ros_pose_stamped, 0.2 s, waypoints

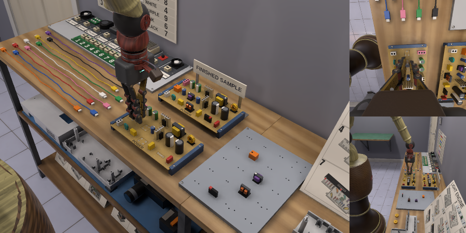R 560 53 45, 0 0 -100, 99 -11 0, 10. Camera 45 -475 668, 60 46 -65, 62 -78 1
pose: {position: {x: 0.5604, y: 0.0535, z: 0.0452}, orientation: {x: -0.744, y: -0.668, z: 0.002, w: 0.002}}
gripper: {position: 0.0095}

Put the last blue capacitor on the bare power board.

pose: {position: {x: 0.5596, y: 0.0530, z: 0.0400}, orientation: {x: -0.744, y: -0.668, z: 0.001, w: 0.002}}
gripper: {position: 0.0003}
